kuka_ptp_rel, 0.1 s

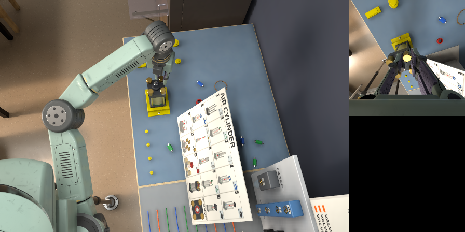R joints -100 107 78 74 77 106 -47, 507 505 1005, 0 0 -100, 93 -36 0, 20. Torso joints 617. Base. Camera 466 32 1938, 7 32 -95, 99 -14 2

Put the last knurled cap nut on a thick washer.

PTP_REL {A1 -0.06, A2 -0.12, A3 -0.15, A4 0.05, A5 0.01, A6 -0.05, A7 1.53}
GRIP(10.6)
